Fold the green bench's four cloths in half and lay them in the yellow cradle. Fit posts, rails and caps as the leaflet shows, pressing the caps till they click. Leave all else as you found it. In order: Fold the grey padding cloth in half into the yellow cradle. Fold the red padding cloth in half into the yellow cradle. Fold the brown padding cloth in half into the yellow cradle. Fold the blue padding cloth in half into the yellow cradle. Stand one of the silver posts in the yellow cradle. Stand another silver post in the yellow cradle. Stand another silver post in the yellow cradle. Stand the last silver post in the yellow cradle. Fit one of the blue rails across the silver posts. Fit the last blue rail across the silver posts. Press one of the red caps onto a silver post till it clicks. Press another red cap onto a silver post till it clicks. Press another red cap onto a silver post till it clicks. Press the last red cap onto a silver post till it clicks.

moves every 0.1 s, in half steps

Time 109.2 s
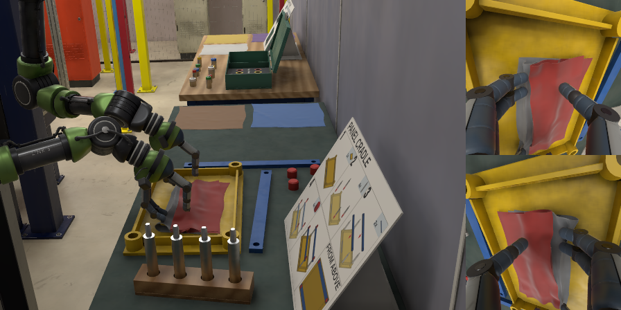C524 R458653520531595499405531504043t500469646i512530647m488529646e347605481 L460653566532595499595468497043t500531646i512471647m488470647e353605616

R494462502500500522500 L494464502500502522500
R498462501501500523500 L497464503499502524500
R498464501500500526500 L500464504500502526500
R502466499500500526500 L502466506502502525500
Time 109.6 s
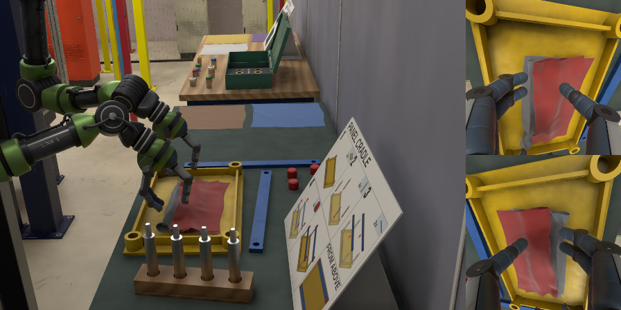C524 R457648520518598499402518504043t500469646i512530647m488530646e351606485 L459648567518598499598482496044t500531646i512470647m488470647e357606612

R502468499500500526500 L504468505502500525500
R504472500501500523500 L504472505501500523500
R504476500501500523500 L504476505501500523500
R503482501501500519500 L503480503501500519500
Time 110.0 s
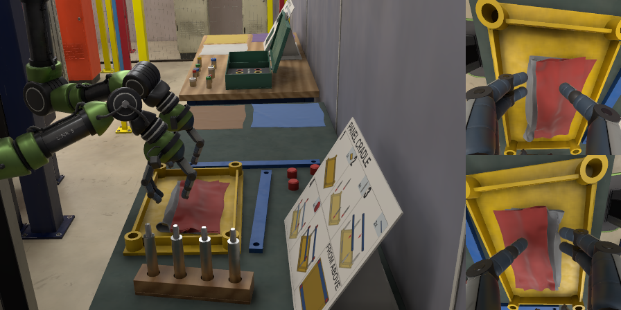C524 R458643520504600500400504504043t500469646i512530647m488530646e359607489 L460643568504600499600496495044t500531646i512470647m488470647e364607608

R503484501500500515500 L503484503500500515500
L501490502500500511500
R500494500500500504500
L498498501501500502500
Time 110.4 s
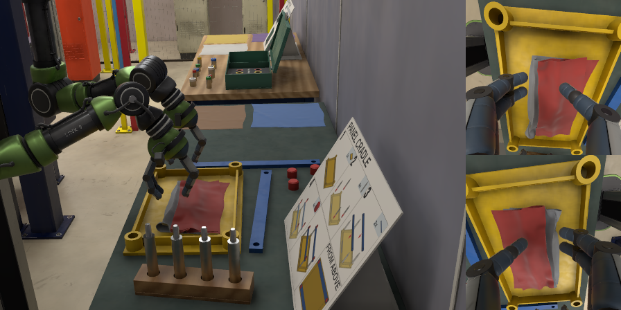C524 R458642520499600500400499504043t500469646i512530647m488530646e363608491 L460642568498600500600502495044t500531646i512470647m488470647e368608605

R497498499
hold
hold
B500501500
B500504500
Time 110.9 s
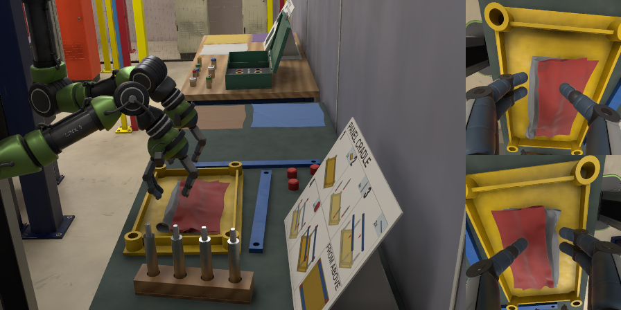C524 R458642520499600500400499504043t500469646i512530647m488530646e363608491 L460642568499600500600501495044t500531646i512470647m488470647e368608605

B500510500
B501517500
B501523500
B501529499
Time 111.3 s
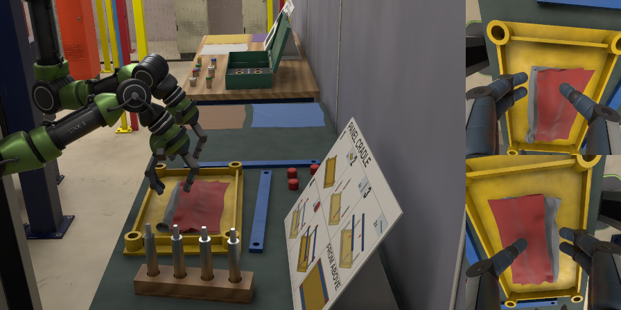C524 R458642528499600500400499504043t500469646i512530647m488530646e363608497 L461642575499600500600501495044t500531646i512470647m488470647e368608611

B501536499
B502542499
B502547500
B502551499
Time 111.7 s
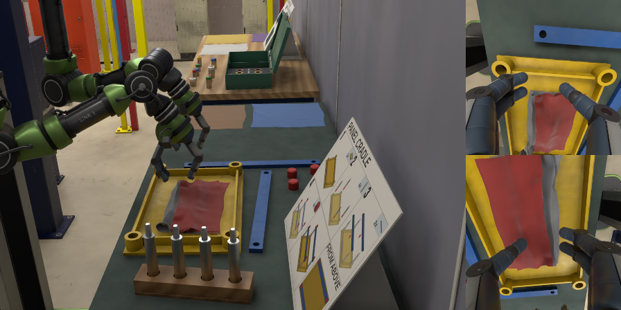C524 R460642545499600500400499505043t500469646i512530647m488530646e365608514 L462642593499600500600501495044t500531646i512470647m488470647e370608628

B502556499
B502560499
B502564499
B502567499
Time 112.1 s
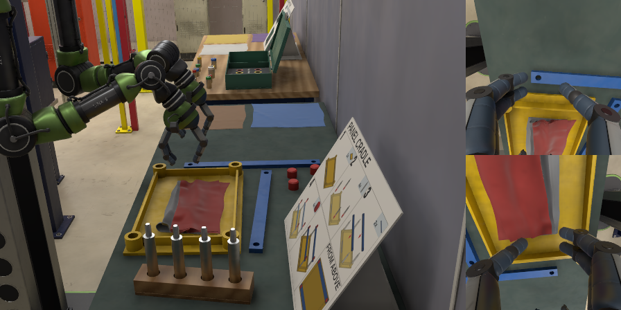C524 R461642570499600500400499505043t500469646i512530647m488530646e366608538 L464642618499600500600501495044t500531646i512470647m488470647e371608652

B502570499
B502572499
B503573499
B503574499
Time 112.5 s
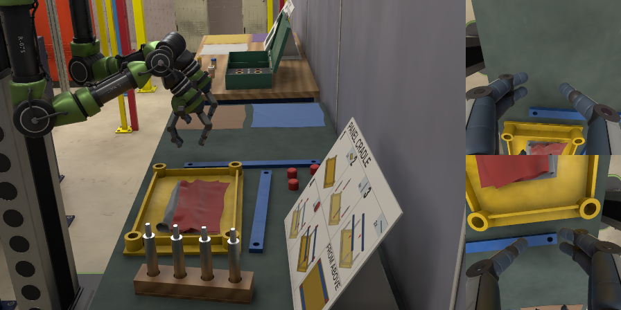C524 R463642600499600500400499505043t500469646i512530647m488530646e368608567 L466642648499600500600501495044t500531646i512470647m488470647e374608682

B503575499
B502575499
B502574499
B502572498
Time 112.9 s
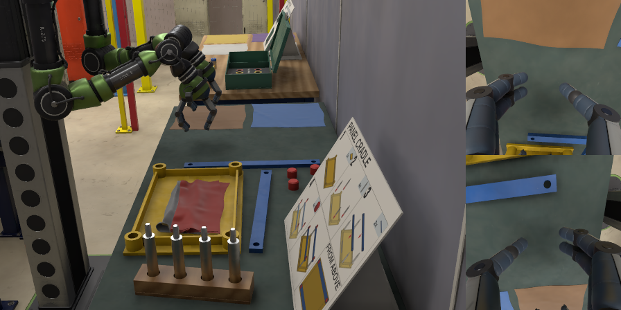C524 R465642627499600500400499506043t500469646i512530647m488530646e370608598 L468642675499600500600501494044t500531646i512470647m488470647e376608713

B503570498
B503568499
B502565500
B502562499
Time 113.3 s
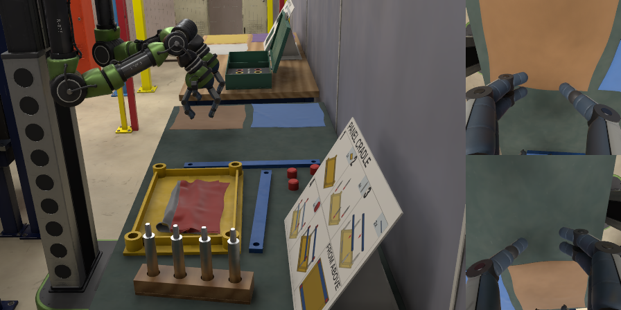C524 R468642658499600500400499506043t500469646i512530647m488530646e372608627 L470642706498600500600502494044t500531646i512470647m488470647e379608741

B502558499
L497498497 B502553499
B502548499
B502543499
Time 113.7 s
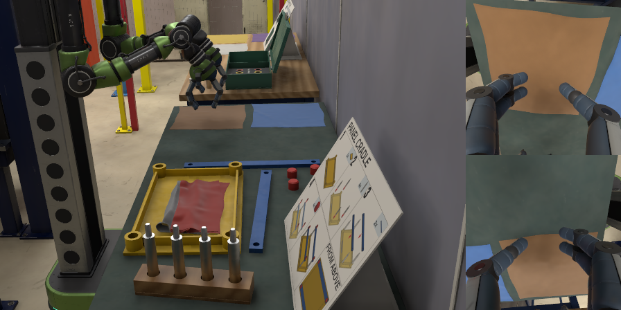C524 R469642680499600500400499506043t500469646i512530647m488530646e374608649 L472642727499600500600501494044t500531646i512470647m488470647e381608763

B501537500
B501531500
B501525499
B501519499
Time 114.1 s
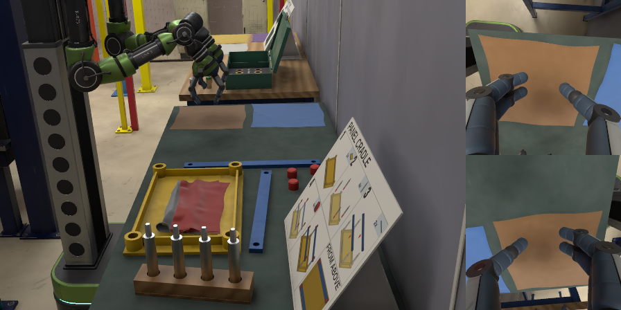C524 R470642692499600500400499506043t500469646i512530647m488530646e375608663 L473642739499600500600501493044t500531646i512470647m488470647e382608777

B500512500
hold
hold
hold
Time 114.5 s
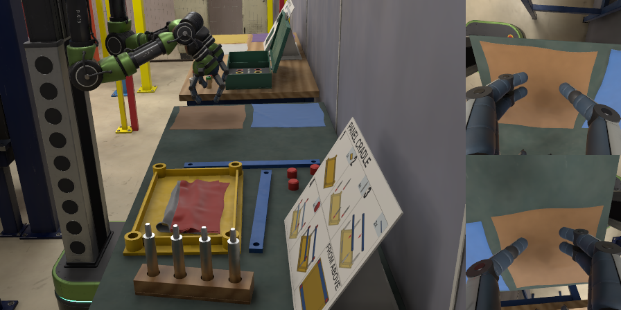C524 R470642694499600500400499506043t500469646i512530647m488530646e375608666 L473642741499600500600501493044t500531646i512470647m488470647e382608780

R497508497 L497508497
R494520502 L494520502
R493536505 L491538504
R491550504500498500500 L489550505500498500500
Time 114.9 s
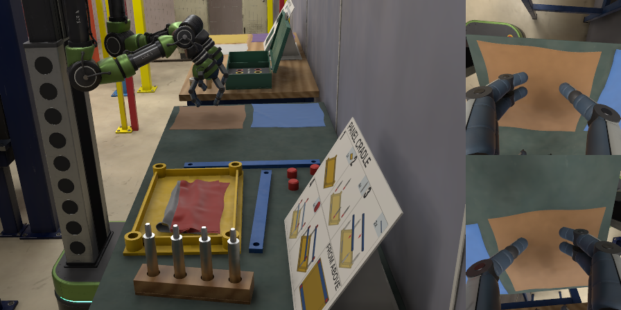C524 R470646694499600500400499506043t500469646i512530647m488530646e374608665 L473646741498600500600501493044t500531646i512470647m488470647e381608780

R488560503 L486560502
R487568501 L486566502
R487568501500498500500 L485566500501498497500
R490564502 L486562502
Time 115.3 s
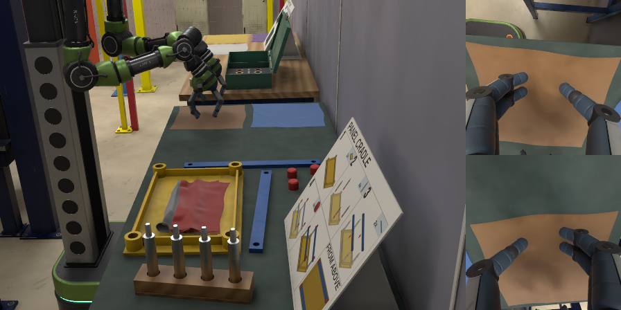C524 R468657694498600500400498505043t500469646i512530647m488530646e371607664 L471657741499600500600501495044t500531646i512470647m488470647e378607782

R490550502 L487550501
R493538503 L490538502
R494522500501498497500 L494524500500498500500
hold
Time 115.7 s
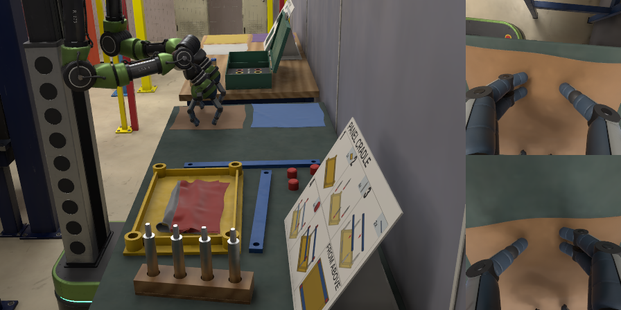C524 R467663694499600500400499504043t500469646i512530647m488530646e370607664 L469663742499600501600501496044t500531646i512470647m488470647e376607783

R497502499 L498502501
R497500499500500500500
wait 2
R498500501 L498500501
R498502501 L498502501
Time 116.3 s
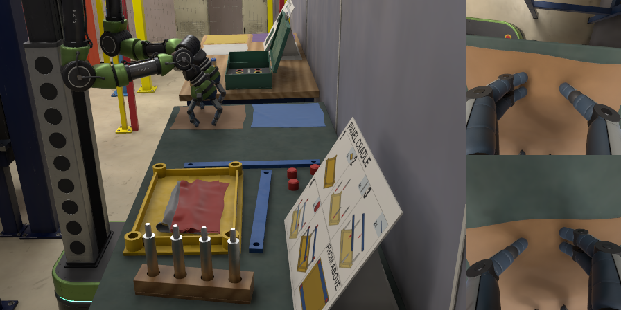C524 R467663694499600500400499504043t500469646i512530647m488530646e370607664 L469663742499600501600501496044t500531646i512470647m488470647e376607783

R498504501 L498506501
R498506501 L497506499
R498506501 L497506499
R498506501 L497506499
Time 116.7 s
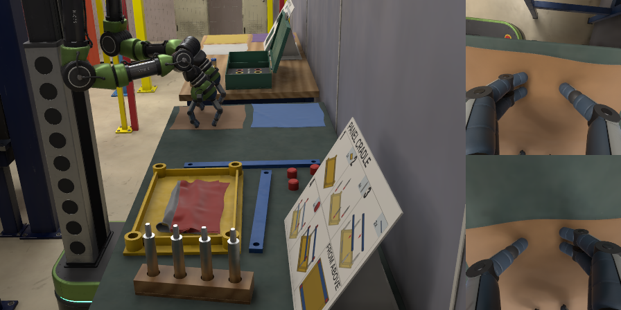C524 R467664694499600500400499504043t500469645i512530647m488530646e370607664 L469664742499600501600501496044t500531646i512470647m488470647e376607783

R497508499
R497506499t500499500
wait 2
R498504501t500503500i500498500m500498500 L497506499t500497499i500502499m500502499
Rt500509498i500493499m500493499 Lt500492498i500506499m500506499
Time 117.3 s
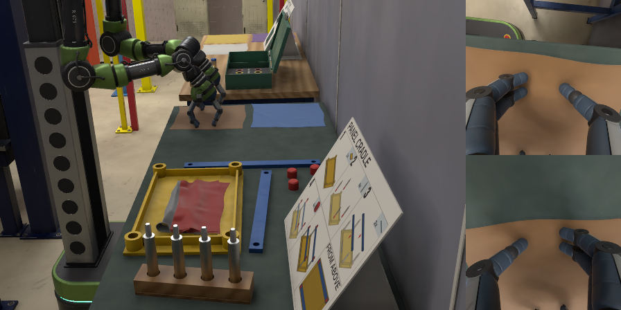C524 R467664694499600500400499504042t500470645i512530646m488529646e370607664 L469664742500600501600500496043t500531645i512471646m488470646e376607783

Rt500515496i500489498m500489498 Lt500488497i500509498m500509498
R500504500t500514496i500488497m500488497 Lt500487497i500509498m500510498
Rt500514496i500485497m500487497 Lt500484495i500513497m500516497
Rt500506499i500490499m500493499 Lt500490497i500508498m500513498
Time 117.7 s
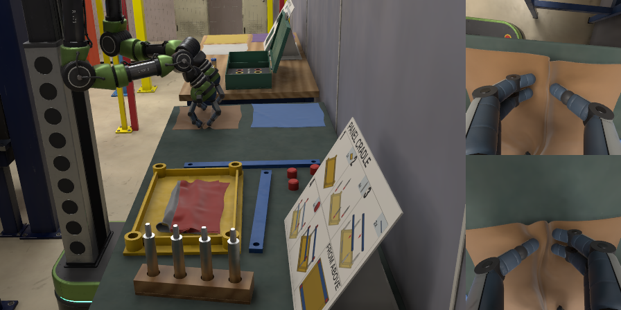C524 R467665694499600500400499504013t500487641i512518644m488516644e370607664 L469665741499600501600501496015t500515641i512483644m488482644e376607783

Rt500501501i500495500m500497500 Lt500496500i500504500m500506500
R499502498t500497503i500499501m500500502 L498502501t500502503
R497504499t500496503i500499501m500502502 L498504501t500504503i500498502m500499501
Rt500496502i500500501
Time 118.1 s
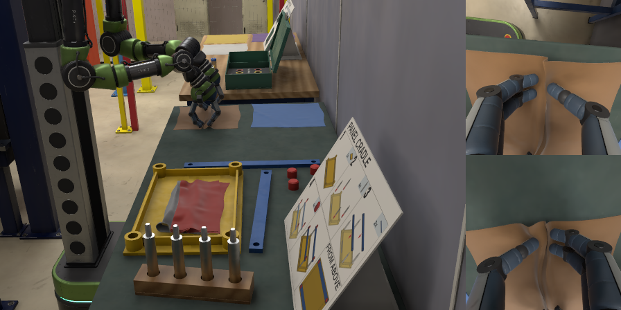C524 R467665694499600500400499504014t500485643i512517645m488515645e370607664 L469665741499600500600501496012t500514642i512485644m488484644e376607783

Lt500504502i500498502m500498502
R500506500t500497501i500501501m500503501 Li500497502
Lt500505502m500497502
Rt500495502i500503502m500506502 Lt500507502i500494501m500495501
Rt500492502i500506502m500508502 Lt500509502i500492501m500493501
Rt500491502i500506502m500509502 Lt500510502i500491501m500492501
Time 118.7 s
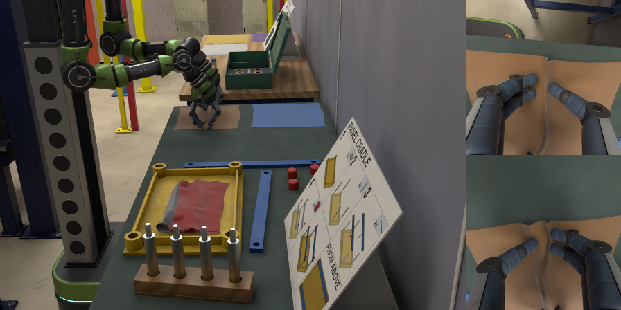C524 R467665694499600500400499504017t500483644i512518645m488517645e370607664 L469665741499600500600501496016t500516643i512483645m488483645e376607783

R497506499t500490502i500507502m500509502 Lt500511502i500491502m500492502
R497504499t500491502i500508502m500509502 Lt500511503i500492502m500492502
Rt500491502i500509502m500509502 Lt500511503i500493502m500492502
R497506499t500492501m500509501 L498506501t500511503i500492502m500492502
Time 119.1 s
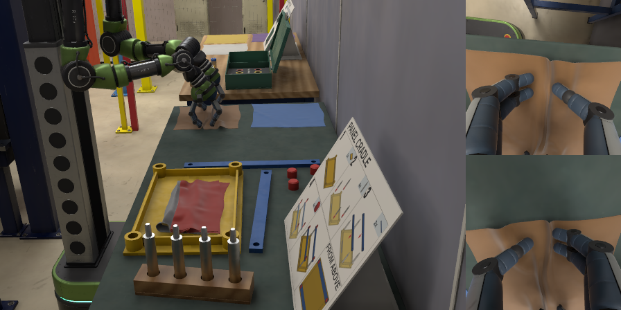C524 R467664694499600500400499504028t500477645i512521646m488522646e370607664 L469664741500600500600500496025t500521644i512478646m488478646e376607783

Rt500495501i500505502m500505501 Lt500502501i500499501m500499501
Rt500502500i500500501m500499500 L498506501t500497500i500503500m500503500
Rt500509498i500495499m500493499 Lt500492498i500507499m500507499
R497506499t500516495i500490497m500488497 L498504501t500491497i500508498m500508498
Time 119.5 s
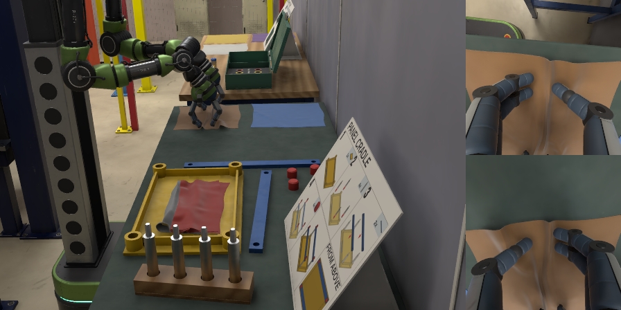C524 R467664694499600500400499504026t500479645i512522646m488522646e370607664 L469664741499600500600501496023t500519644i512479646m488479646e376607783

Rt500522492i500484495m500483495 Lt500486495i500511497m500512497
Rt500518493i500484495m500483495 L501504502t500489496i500511497m500511497
Rt500512495i500487496m500488496 Lt500490496i500510497m500511497
R498500501t500504499i500494499m500494499 L500502500t500495499i500506499m500506499
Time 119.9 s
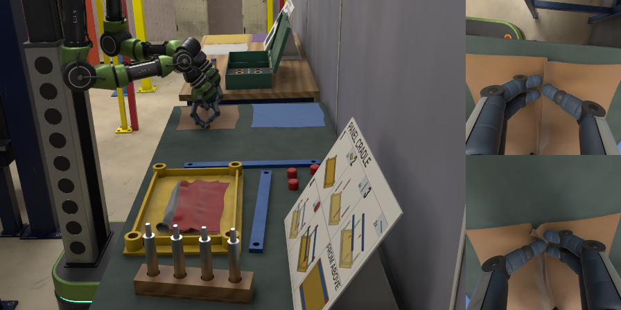C524 R467665694499600500400499504000t500495639i512509642m488509643e370607664 L469665742499600501600501496000t500506639i512491643m488490643e376607783

R496502500t500499502i500498501m500498501 L498502501t500501502i500501501m500502501
R496504500t500497503i500501502m500500501 L496504500t500504503i500498502m500500501
R497506499t500496503i500502502m500502501 Lt500505504i500497502m500499502
Rt500496503i500503502m500503502 Lm500498502
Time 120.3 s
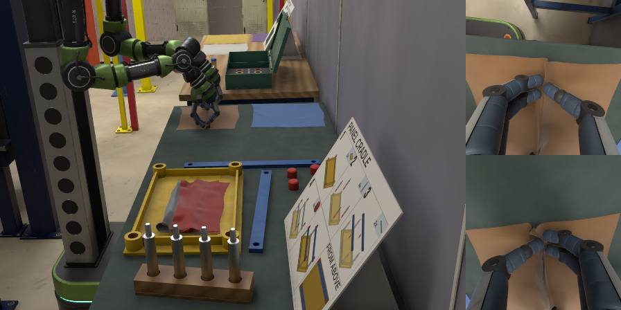C524 R467665694499600500400499504000t500492642i512508643m488508643e370607664 L469665742499600501600501496000t500508642i512491644m488491644e376607783

Rt500496502i500504502 L498506501t500504503i500496502m500497502
Rt500496502m500504502 Li500497502
Rt500495502i500505502m500504502 Lt500505502i500497502
R498506501t500494503i500506503m500505503 L498506501t500507502i500496502m500495502
Rt500492503i500507503m500507503 Lt500509503i500494502m500494502
Rt500492503i500508503 Lm500493502
R497506499t500491503i500508503m500508503 L498504501t500509503i500492502m500492502
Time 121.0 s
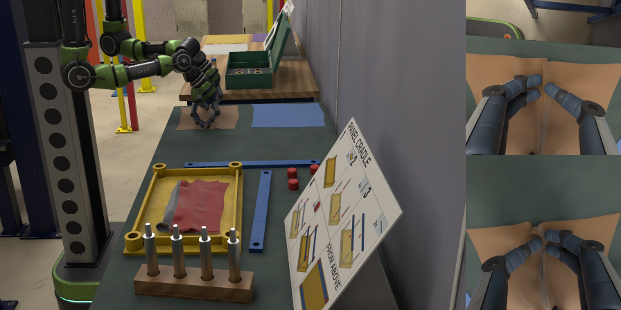C524 R467665694500600500400500504003t500489643i512510644m488510645e370607664 L469665742499600501600501496004t500510643i512489645m488489645e376607783

Rt500490503i500509503m500509503 Lt500510503i500492502m500492502
R497506499t500492503i500507503m500508503 L498506501t500508504i500494503m500495503
Rt500493503i500507503 Lt500505503i500496502m500496502
R497506499t500498501i500503501m500502501 Lt500498500i500502500m500502500
Rt500503499i500499500m500498500 L498506501t500493497i500507498m500506498
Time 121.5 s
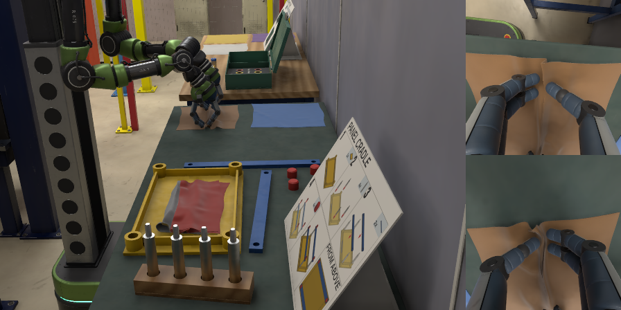C524 R467664694500600501400500504009t500486645i512513646m488512646e370607664 L469664742500600500600500496008t500512644i512486646m488486646e376607783

R497506499t500509497i500494498m500493498 Lt500488494i500511496m500510496
Rt500515493i500489496m500488495 Lt500488494i500511496m500511496
Rt500519490i500485494m500484493 Lt500486493i500513495m500513495
Rt500515492i500486494m500485494 Lt500487493i500512495m500513495
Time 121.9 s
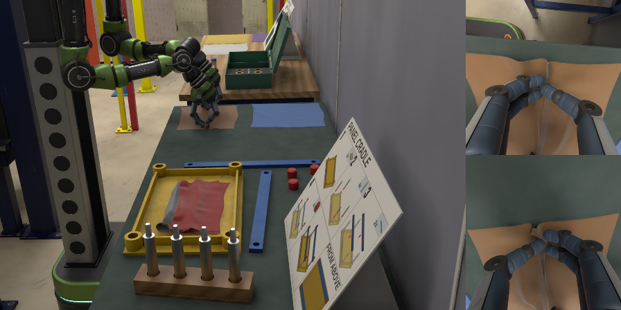C524 R467665694499600500400499504000t500494641i512508644m488508644e370607664 L469665742499600501600501496000t500504641i512494644m488493644e376607783

Rm500486495
R500504500 L498504501t500488494
Rt500514493i500488495m500487494 Lt500489495i500509496m500510496
Rt500513493 L498506501t500490496
Rt500512494i500489496m500488495 Lt500491496i500508497m500509497
Ri500490496m500489495 Lt500492497m500508497
Rt500515492i500487494m500487494 Lt500487493i500512494m500513494
Rm500486494 L498506501t500485492i500513494m500514494
Rt500516491 L498504501
R500506500
L498506501i500514494
R500504500
hold
Li500514493m500514493
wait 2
R500496500 L498498501
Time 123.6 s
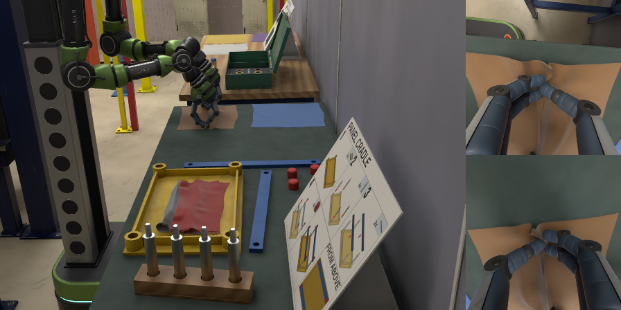C524 R467665694499600500400499504000t500494642i512507644m488507644e370607664 L469665742499600500600501496000t500504641i512494645m488493644e376607783

R500486500 L497488499
R501472502 L499472498t500484491
R501458502i500487494m500486493 L499458498
R499446503 L497446499m500513494
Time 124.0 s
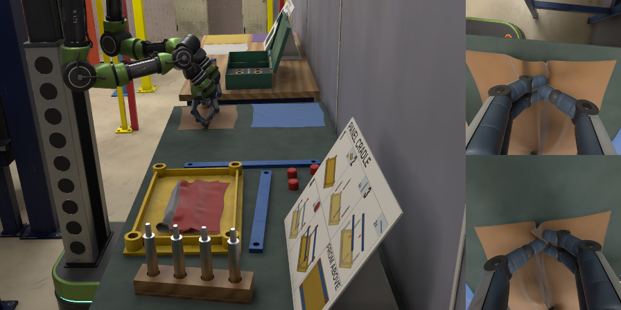C524 R467661694499600500400499504000t500494642i512507644m488507644e370607664 L469661741499600501600501496000t500500640i512496644m488496643e376607783

R497438503499502498500 L497440499499502498500t500488493
R496436502 L497438499
R498436501 L497436499t500488493i500512494m500512494
R500438500 L497438499t500508506i500497503m500497503
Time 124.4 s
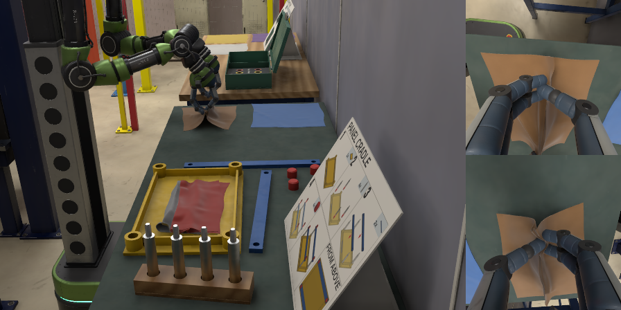C524 R467651695500600500400500505000t500494642i512507644m488507644e370607664 L469651741500600500600500495000t500500640i512496644m488496643e377607783

R498456501 L497454499t500506506i500499503m500499503
R498476501 Lt500504504i500500502
Lt500496498i500505498m500504498
Lt500485492i500513494m500513494
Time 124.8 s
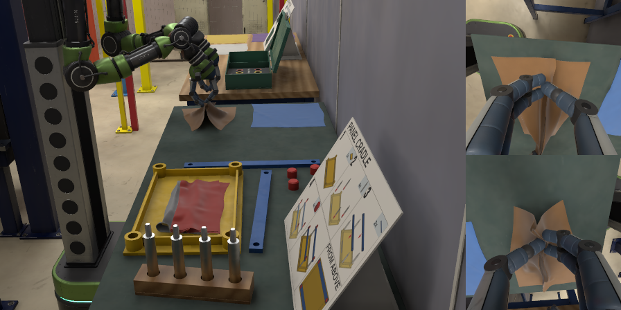C524 R467645695500600500400500505000t500494642i512507644m488507644e371607664 L469645741500600500600500495000t500505645i512495646m488495646e377607783

hold
Lt500494497i500506497m500506497
Lt500501501i500501500m500500501
hold
Li500501500
Lm500501499
Lm500501499
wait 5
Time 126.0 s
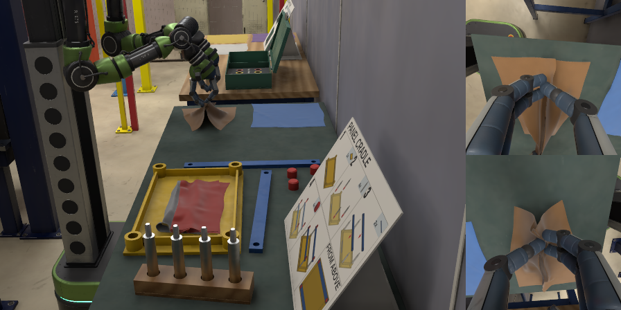C524 R467646695500600500400500505000t500494642i512507644m488507644e372607664 L469646741500600500600500495000t500504645i512496646m488496646e378607783

hold
Lm500502499
hold
hold
Li500502499
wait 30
L497502499i500501500m500501500
L497508499t500508501i500493501m500493501
L499516498t500517501i500486500m500485500
L501520497t500521501i500482500m500481500
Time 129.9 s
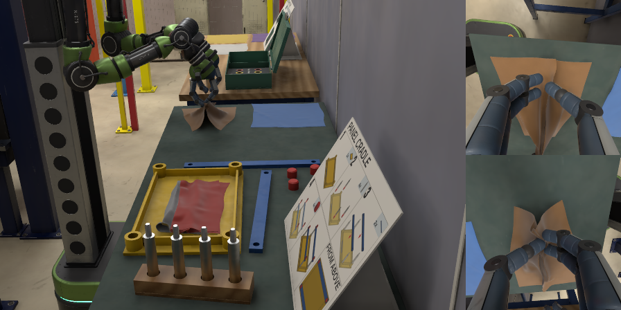C524 R467646695500600500400500505000t500494642i512507644m488507644e372607664 L469647741500600500600500495010t500515645i512488647m488487646e377607783

L500524496t500520500i500479500m500480500
L500528496t500513500m500486500
L501530493
L501532493
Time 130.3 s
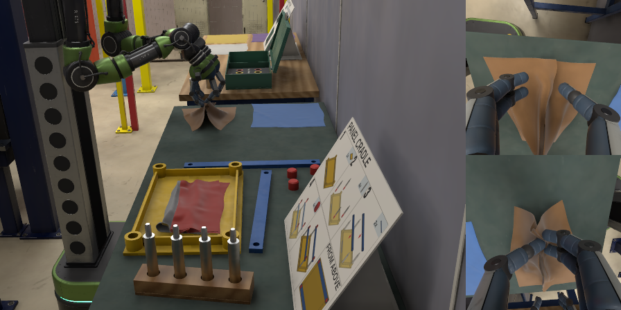C524 R467645695500600500400500505000t500494642i512507644m488507644e372607664 L470652740500600500600501495042t500530646i512471647m488471646e377607783

L501532493
L502532495
L502530495
L500530496500498500500
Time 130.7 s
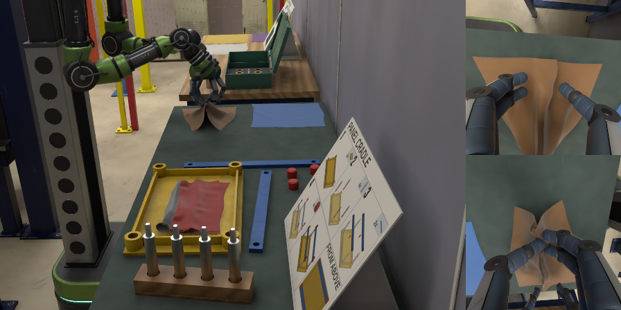C524 R467646695500600500400500505000t500494642i512507644m488507644e372607664 L470658739499600500600501495044t500531646i512470647m488470646e378607783

L500528496
L500526496
L500522496498500501500
L499516498
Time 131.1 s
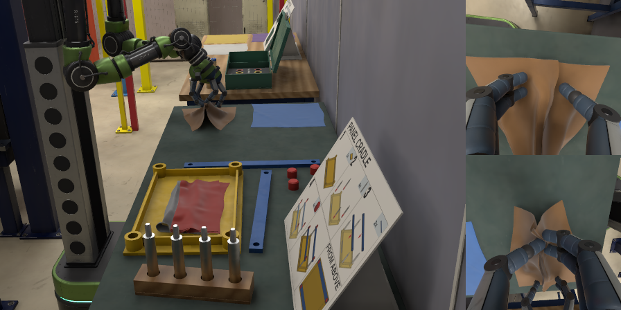C524 R467645695500600500400500505000t500494642i512507644m488507644e371607664 L471662738499600500600501496044t500531646i512470647m488470646e379607782

L500510500
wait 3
L497498499
hold
L497502499
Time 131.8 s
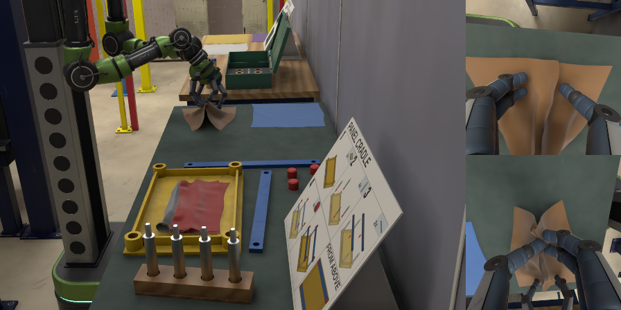C524 R467646695500600500400500505000t500494642i512507644m488507644e371607664 L471663738499600500600501496044t500531646i512470647m488470646e379608782

L498504501
L498506501
L498506501
L498506501
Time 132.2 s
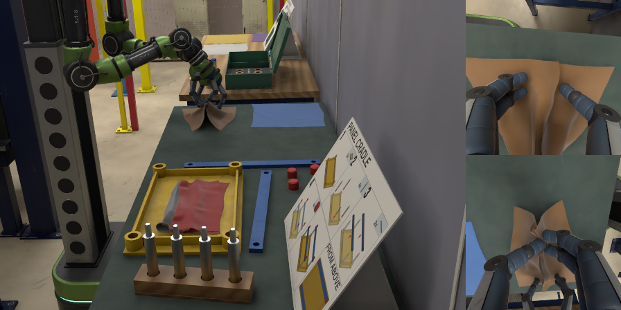C524 R467646695500600500400500505000t500494642i512507644m488507644e371607664 L471664738499600500600501496044t500531646i512470647m488470646e379608782

L498506501
hold
L498506501
L498504501
Lt500504500i500497500m500496500
Lt500505500m500495500
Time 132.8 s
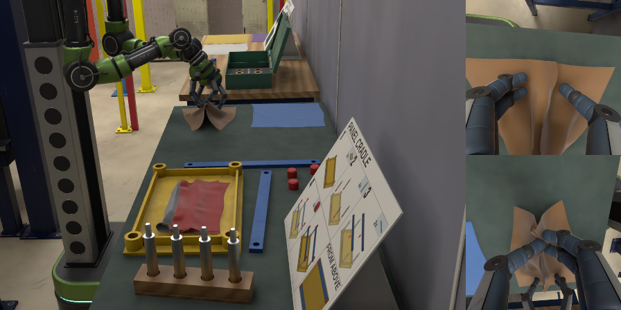C524 R467646695500600500400500505000t500494642i512507644m488507644e372607664 L471664738499600500600501496044t500531645i512469646m488470646e379607782

Lt500506500i500496500
L497502499m500496500
Lt500508500i500492500m500494500
Lt500508501i500492501m500493501
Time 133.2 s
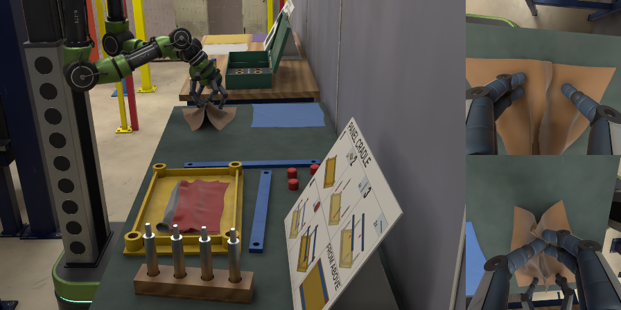C524 R467646695500600500400500505000t500494642i512507644m488507644e372607664 L471664738499600500600501496051t500535645i512467646m488466646e379608782

L498504501i500492501
Li500494501
Lt500507500i500491500m500493500
L496504502m500493500
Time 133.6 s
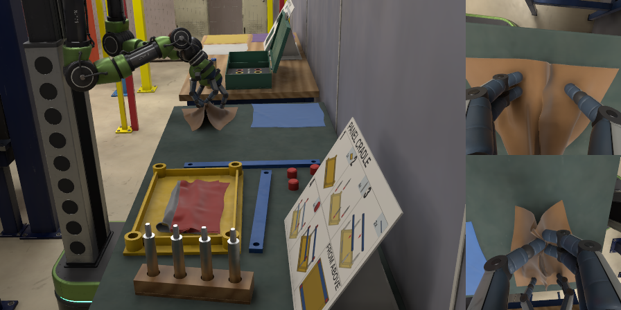C524 R467645695500600500400500505000t500494642i512507644m488507644e372607664 L471664738499600500600501496060t500539646i512463646m488463647e379608782

Lt500510499i500488500m500489500
L496502502
Lt500509499i500489500m500488500
L496504500t500501501i500490500
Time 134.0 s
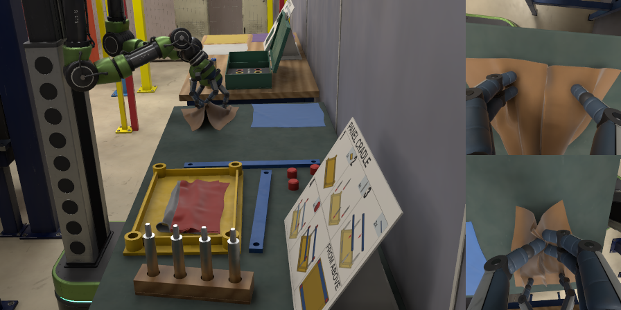C524 R467646695500600500400500505000t500494642i512507644m488507644e372607664 L471664738499600500600501496078t500549645i512454646m488455647e379608782

Lt500501500i500489499m500488499
hold
Lt500503500i500491499m500490499
hold
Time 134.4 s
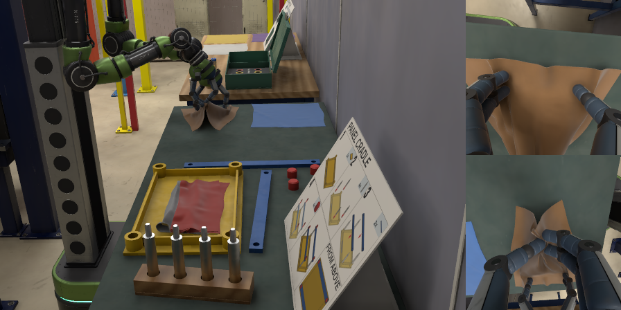C524 R467645695500600500400500505000t500494642i512507644m488507644e371607664 L471665738499600500600501496090t500551645i512444646m488444646e379608782

Lt500506501i500493500m500493500
L498504501t500507501i500500501m500496500
Li500504501
Lt500507500i500506501m500499500
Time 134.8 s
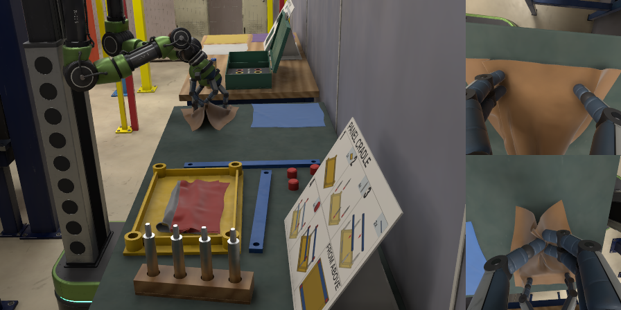C524 R467645695500600500400500505000t500494642i512507644m488507644e372607664 L471664738500600500600500496095t500552646i512441646m488440646e379607782

L500504500501500502500t500501500i500503501m500501501
Lt500494499i500505501m500507501
Lt500488499i500509501m500511501
Lt500486499i500511501m500513501
